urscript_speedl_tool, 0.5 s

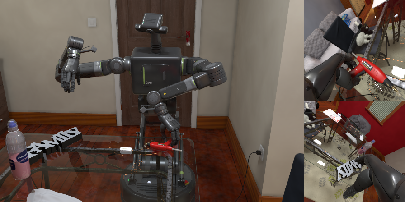R -387 432 1393, 0 100 0, -8 0 -100, 96, tips 15 -12 123, 21 106 124, 4 106 125, -13 107 122, -28 104 102. L 74 666 1230, 0 100 0, -73 0 68, 26, tips 15 -26 124, 24 -68 125, 6 -67 125, -10 -42 57, -22 -41 51. Camera 685, 0 35 94, 100 1 0

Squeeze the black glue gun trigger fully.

speedl(in_tool([0.000, 0.000, 0.000, 0.00, 0.00, 0.00]), a=5) # right
rq_move(0) # right
set_thumb([0.000, 0.000, 0.000]) # right
set_index([0.000, 0.000, 0.000]) # right
set_middle([0.000, 0.000, 0.000]) # right
set_ring([0.000, 0.000, 0.000]) # right
set_little([0.000, 0.000, 0.000]) # right
speedl(in_tool([0.003, 0.011, 0.000, 0.00, 0.00, -0.07]), a=5) # left
rq_move(193) # left
set_thumb([-0.003, 0.050, 0.012]) # left
set_index([0.003, -0.029, 0.005]) # left
set_middle([0.000, -0.027, 0.006]) # left
set_ring([0.002, 0.002, 0.000]) # left
set_little([-0.001, 0.000, 0.003]) # left
